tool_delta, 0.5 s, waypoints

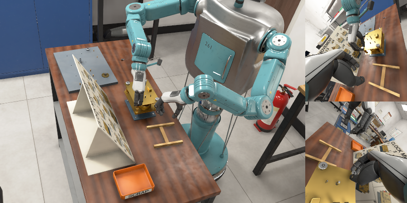R 51 921 983, 0 100 -4, -6 -4 -100, 10, tips 15 35 124, 24 59 125, 6 60 125. L 168 861 864, 0 100 0, 92 0 -39, 33, tips 16 -23 124, 21 -71 126, 4 -71 126. Base. Camera 1892, 8 68 73, 99 -12 0

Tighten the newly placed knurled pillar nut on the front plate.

R500501500500495603490t502515495i498493498m499492497 L500500500500500500501t500501500i500500500m500500500
